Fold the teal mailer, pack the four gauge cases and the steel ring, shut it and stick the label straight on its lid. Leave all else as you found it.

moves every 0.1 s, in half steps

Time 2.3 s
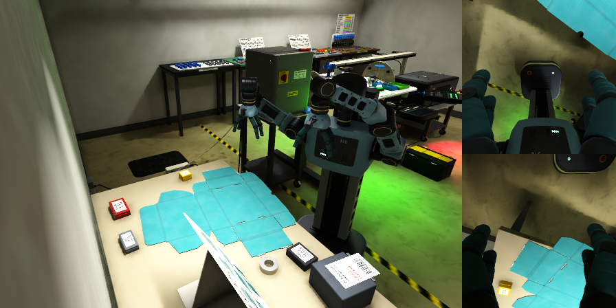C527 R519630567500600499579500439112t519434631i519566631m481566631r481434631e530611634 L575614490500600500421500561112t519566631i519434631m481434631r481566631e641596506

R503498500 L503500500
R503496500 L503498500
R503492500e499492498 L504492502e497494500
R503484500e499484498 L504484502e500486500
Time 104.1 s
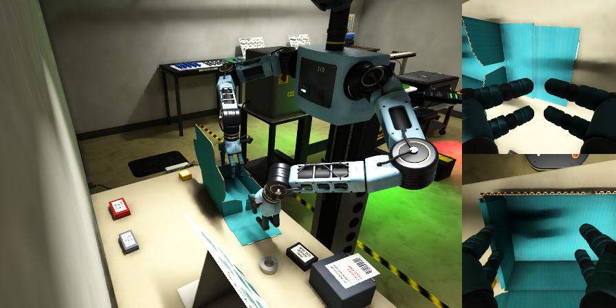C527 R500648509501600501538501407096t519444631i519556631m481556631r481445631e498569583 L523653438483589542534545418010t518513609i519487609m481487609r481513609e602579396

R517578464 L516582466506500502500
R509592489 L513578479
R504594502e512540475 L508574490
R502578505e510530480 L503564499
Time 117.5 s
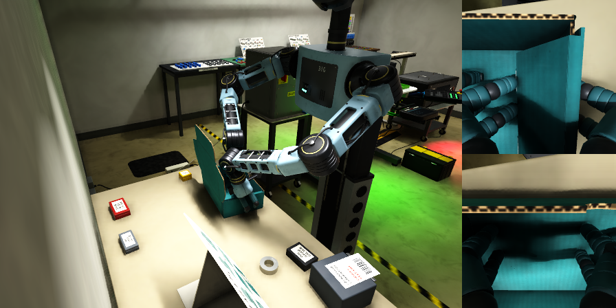C527 R501667506499600500539501408097t518444631i519557631m481556631r481445632e500578574 L515668475528595511538500407043t519529614i519470614m481468615r481530614e559590428

Rr500499500 L503504493t500500499i500503497
L505504489t500501501i500502497
Ri500498501m500502500 L505502487i500503498
L505502487i500503498m500501500
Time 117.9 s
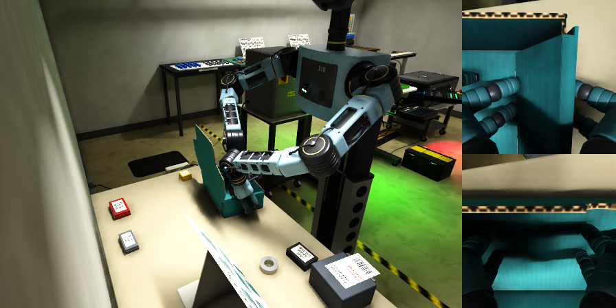C527 R501667506499600500539501408097t518443631i519557631m481556631r481445631e500578574 L515668473528595511538500407039t519529613i519474610m481468616r481530614e559590427

Rr500499500 L505500487t500495498i500506498m500508498r500493498
L505498487t500487493i500516492m500521491r500481491
L505498489t500481489i500523484m500531482r500472483
Rr500498500 L504498491t500485490i500521484m500527482r500476483
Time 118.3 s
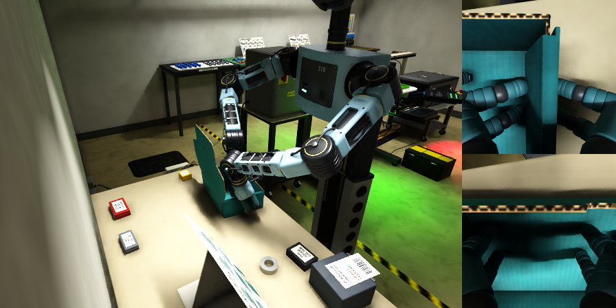C527 R501667506499600500539501408097t518444631i519557631m481556631r481445631e500578574 L516668472528595512538500407014t519517607i519486605m481483610r481515608e560590426

Rt500500499 Lt500488492i500516489m500519483r500482484
Lt500487491i500517492m500513489r500483485
Ri500497501m500502500 Lm500512491
Ri500497501
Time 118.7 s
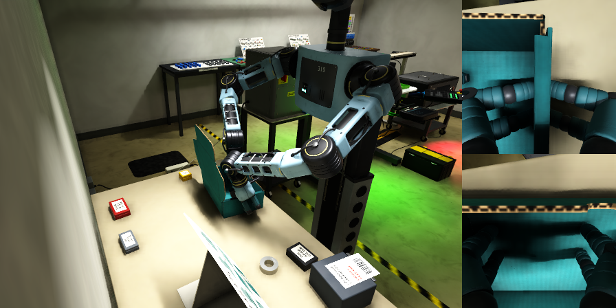C527 R501667506499600500539500408097t518444630i519557631m481556631r481445631e500578574 L517669471529595511538500407002t519511605i519492603m481491605r481511606e560590425

Rt500500501 Li500517489m500512490r500483484
Rr500497500 Li500517488r500483483
Rm500502500
hold
Ri500496501
L499500497t500491493i500514491m500508494r500486487
L498502499t500494495i500511495m500504498r500490491
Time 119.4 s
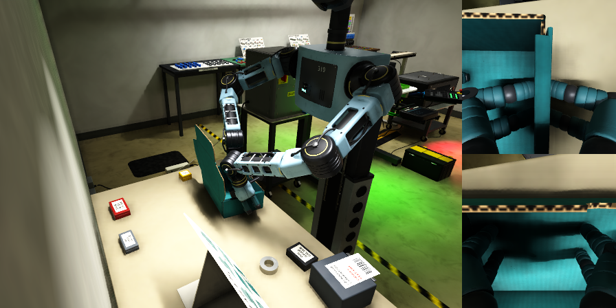C527 R501667506499600500538500408097t518444631i519557631m481556631r481445631e500578574 L516668471529595511538499408002t519511606i519492604m481491606r481511607e560590426

Rt500501500r500496500 L498506499t500495496i500509497m500501500r500492493
L498512499t500496497i500508498m500500501r500494494
L499518497500502500500t500497497i500507498m500499501r500495495e495500507
Ri500496501 L499522497498502499500t500497498i500506499m500498502r500495496
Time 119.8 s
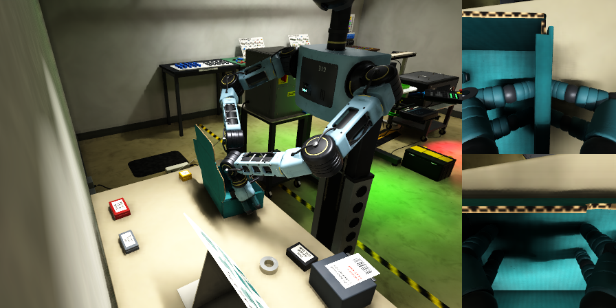C527 R501667506499600500538500408097t518444631i519556631m481556631r481444631e500578574 L516669471529595512538499408003t519512606i519492603m481490607r481511606e560590426

L500524496t500497498i500505500m500497502r500496497
L500524496t500498500i500504501m500501497r500497498
Lt500499500r500498499
Rr500496499 Li500504501
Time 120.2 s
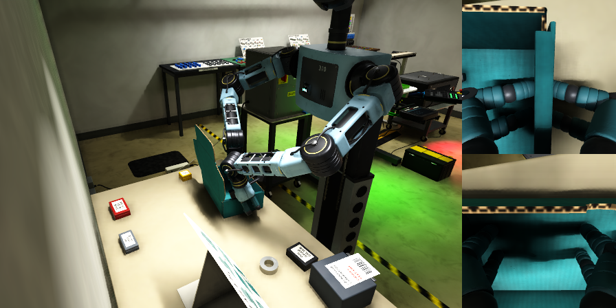C527 R501667506499600500539500408097t518444631i519556631m481556631r481444631e500578574 L516670471528595510538499408004t519512606i519491605m481489606r481511605e560589426

Lt500499500m500501499r500498500
L501518498
Rm500502500 L501518498500502496500
Rt501502501i500495501r500496500 Lt500499500m500500499
hold
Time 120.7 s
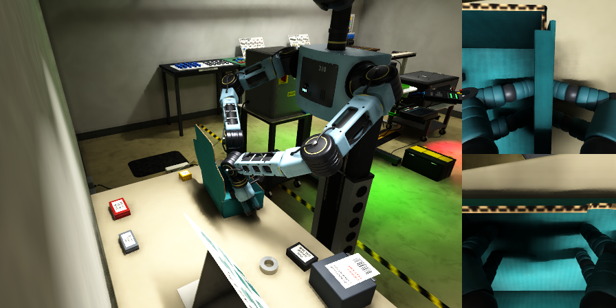C527 R501667506499600500538500408097t518444631i519557631m481556631r481443631e500578574 L516670471528596510538498407005t519512606i519491606m481489606r481512606e560589426

hold
Rr500499500
Rr500501500 L503512497i500502499r500499499
L503502497500502494500t500500499i500500499r500500499
L503496497t500502500i500498500m500498500r500502500
Rr500502500 L502490501503500497500t500505500i500496500m500496500r500504500
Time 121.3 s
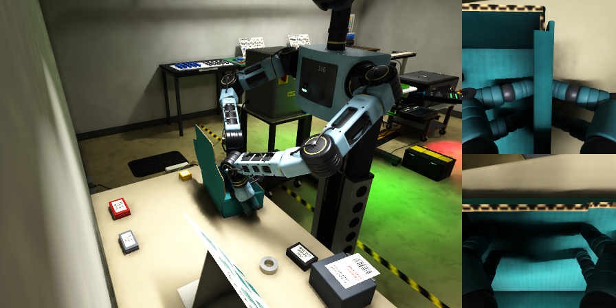C527 R501667506500600500539500408096t519444631i519556631m481557631r481441631e500578574 L516670471528595509537498407007t519513606i519489606m481488606r481513606e560589426

L497474501503500503500t500509501i500489501m500490501r500509501
Rr500503500 L490448498498500514500t500508502i500487502m500491503r500508502
L483422495491500527500i500490502m500493503r500507502
L475408492487500538500t500503501i500496501m500496502r500504502
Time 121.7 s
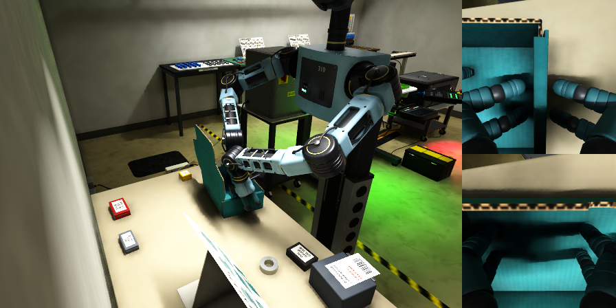C527 R501667506500600500539500408096t519444631i519556631m481557631r481443631e500578574 L515663470522597508537499407027t519521608i519478608m481479608r481521608e561587422

Rt500501501m500500499 L477418493486500535500i500499501
Rr500502500 L484446496t500501501
Rr500502501 L492472499495500511500
Rm500501500
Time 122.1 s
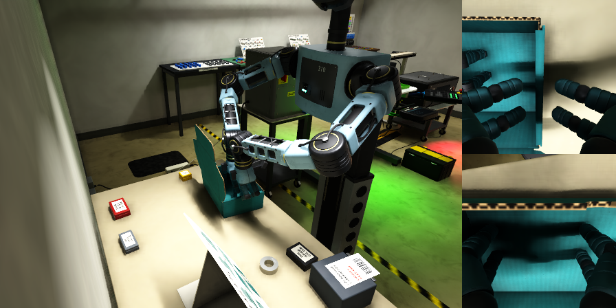C527 R501667506500600501539500408096t519443631i519556631m481556630r481443631e500578574 L512653469507600503538500407030t519523609i519477609m481477608r481523609e562583417

Rr500502501
Ri500496502
Rm500500501
L501490487507500503500
Rr500502501 L505468461521498511500
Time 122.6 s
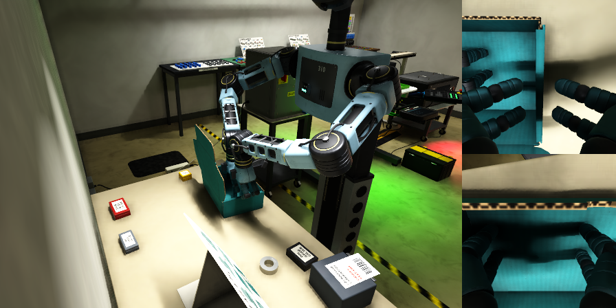C527 R501667506500600500539500408096t519444631i519556631m481557631r481444631e500578574 L512652469507600503538501407030t519523609i519477609m481477608r481523609e563582416

L513452432536498517500
Ri500496501r500502501 L517448405551498523500e623468399
L521452390559498526500e642464405
L520456383563496530500
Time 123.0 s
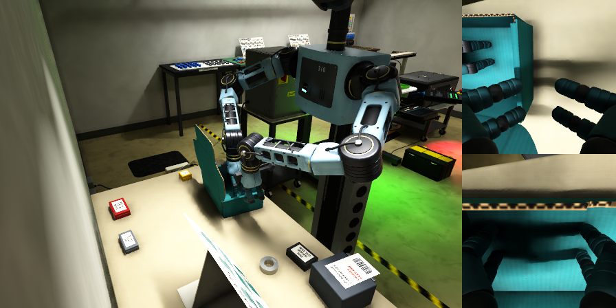C527 R501667506500600500539500408096t519444631i519556631m481557631r481444631e500578574 L514645457497597526537525411030t519523609i519477609m481477608r481523609e578578402

R501520507 L506464386561494529500
Rt500502500i500497501 L478478394554494526500
Rm500499500 L447494412546496521500
L423508434535496514500
